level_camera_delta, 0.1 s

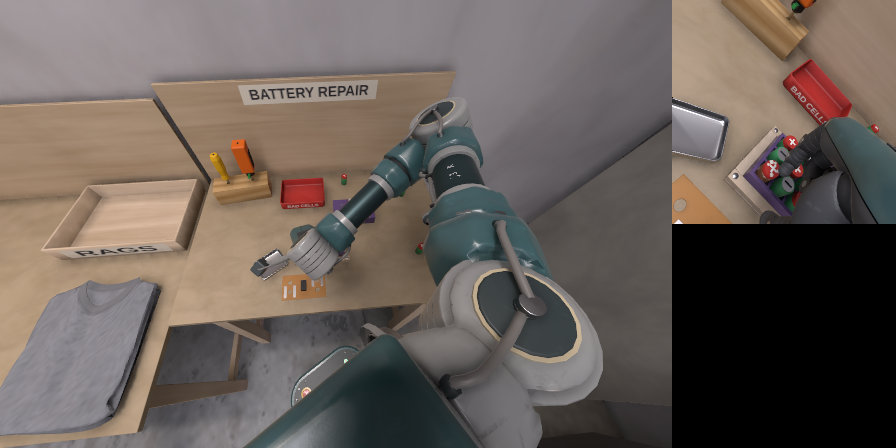R -87 562 275, 1 100 0, -32 0 95, 21, tips 15 21 124, 15 72 125, 6 43 69, -10 41 60, -22 40 55. Base. Head -35 56. Camera 657, 0 83 56, 100 0 0

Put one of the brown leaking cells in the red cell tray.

R531492556499471501501t500501500i500500500m500501504r500499505l501499504 B500500500 E501500
